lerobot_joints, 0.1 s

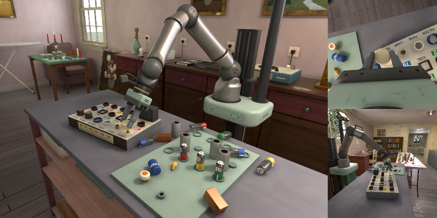R joints 32 42 40 98 117 -28 53, 691 -53 107, 51 -7 -86, -14 -99 -1, 46. Torso joints 476. Base. Camera 1118 555 460, -67 -65 -37, -70 71 2
{"j1.pos": 32.2, "j2.pos": 41.6, "j3.pos": 39.5, "j4.pos": 97.8, "j5.pos": 116.8, "j6.pos": -28.0, "j7.pos": 53.2, "grip.pos": 42, "t1.pos": 476.2, "forward.pos": 0.0, "left.pos": 0.0, "turn_left.pos": 0.0}

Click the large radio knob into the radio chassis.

{"j1.pos": 34.1, "j2.pos": 40.5, "j3.pos": 39.2, "j4.pos": 100.1, "j5.pos": 116.3, "j6.pos": -26.5, "j7.pos": 52.6, "grip.pos": 33, "t1.pos": 476.2, "forward.pos": 0.0, "left.pos": 0.0, "turn_left.pos": 0.0}
